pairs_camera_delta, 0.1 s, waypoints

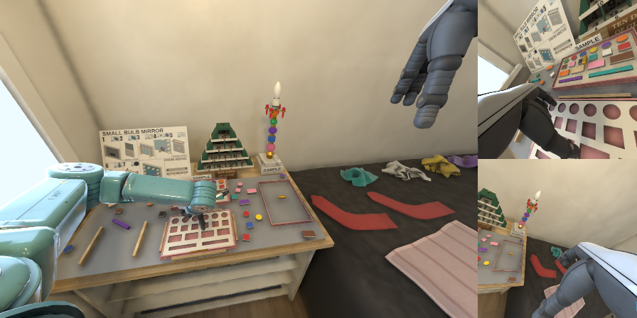R 234 -73 228, 0 84 54, 49 -47 73, 96, tips 15 -12 123, 21 106 124, 4 106 125. L -170 226 625, 0 84 54, 81 31 -49, 59, tips 15 3 124, 15 -97 125, 6 -44 74. Base. Head 29 33. Camera 1361, 0 -84 -54

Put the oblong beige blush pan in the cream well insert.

R: position x=+0 y=+0 z=+0 rotation rx=+0.2 ry=+0.0 rz=+0.0 | L: position x=+0 y=+0 z=+0 rotation rx=-0.8 ry=-0.2 rz=+0.1 grip=-1 thumb thumb_x=+0 thumb_y=+0 thumb_z=+0 index index_x=+0 index_y=+1 index_z=+0 middle middle_x=+0 middle_y=+0 middle_z=+0 | base forward=+0 left=+0 turn_left=+0.0
